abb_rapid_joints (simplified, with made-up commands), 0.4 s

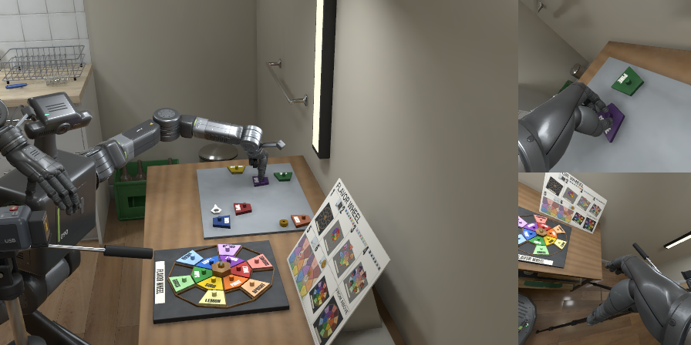R joints 164 64 -80 114 119 -115 58, 266 -273 394, -1 1 -100, 100 0 -1, 96, tips 15 -12 123, 21 106 124, 4 106 125, -13 107 122, -28 104 102. L joints 121 72 -122 70 63 -84 94, 471 679 37, -1 0 -100, 7 -100 0, 2, tips 15 -34 124, 16 -58 125, 6 -44 70, -10 -40 62, -21 -40 56. Torso joints 185. Base. Camera 1021 -1233 997, -25 87 -43, 96 28 -1
T_ROB_R: MoveAbsJ [164.5,64.0,-80.4,114.5,118.6,-115.4,58.4], v10, fine, tool0;
T_ROB_R: g_MoveTo 96.0;
T_ROB_R: Set_thumb [15.0,-12.0,123.1];
T_ROB_R: Set_index [21.1,105.7,124.2];
T_ROB_R: Set_middle [4.0,106.3,125.3];
T_ROB_R: Set_ring [-12.5,106.7,121.6];
T_ROB_R: Set_little [-28.2,104.4,102.2];
T_ROB_L: MoveAbsJ [121.3,72.4,-121.7,70.5,62.6,-83.9,93.9], v10, fine, tool0;
T_ROB_L: g_MoveTo 2.0;
T_ROB_L: Set_thumb [15.0,-33.9,124.2];
T_ROB_L: Set_index [15.8,-57.9,125.3];
T_ROB_L: Set_middle [6.3,-43.9,69.6];
T_ROB_L: Set_ring [-9.8,-40.3,61.5];
T_ROB_L: Set_little [-21.0,-39.9,55.8];
Set_torso [185.1];
Set_base [0.0,0.0,0.0];

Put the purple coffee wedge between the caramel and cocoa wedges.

T_ROB_R: Set_thumb [14.9,-12.0,123.1];
T_ROB_L: MoveAbsJ [121.3,72.3,-121.6,70.7,62.6,-84.1,94.2], v10, fine, tool0;
T_ROB_L: g_MoveTo 0.0;
T_ROB_L: Set_thumb [15.4,-38.2,122.9];
T_ROB_L: Set_index [15.9,-53.2,123.9];
T_ROB_L: Set_middle [6.3,-43.9,66.6];
T_ROB_L: Set_ring [-9.8,-41.3,59.5];
T_ROB_L: Set_little [-20.9,-39.9,54.3];
